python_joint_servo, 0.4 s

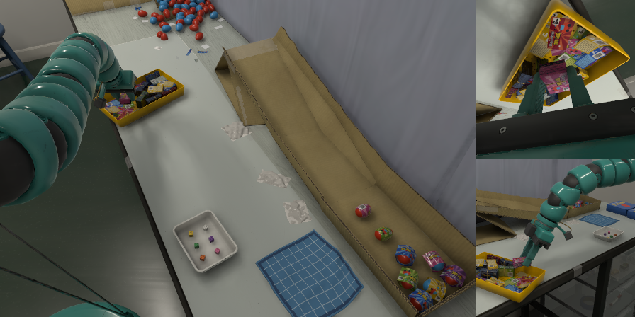R joints -28 21 -23 3 -25 -19 11, 439 478 75, 21 41 -88, -89 45 -1, 31. Torso joints 731. Camera 349 -479 732, 31 62 -72, 89 -45 -1
arm.servo_j([-0.486, 0.364, -0.401, 0.055, -0.440, -0.325, 0.200])
arm.gripper.move(0.031)
torso.move(0.731)

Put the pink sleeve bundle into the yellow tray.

arm.servo_j([-0.588, 0.395, -0.354, 0.027, -0.353, -0.301, 0.215])
arm.gripper.move(0.023)
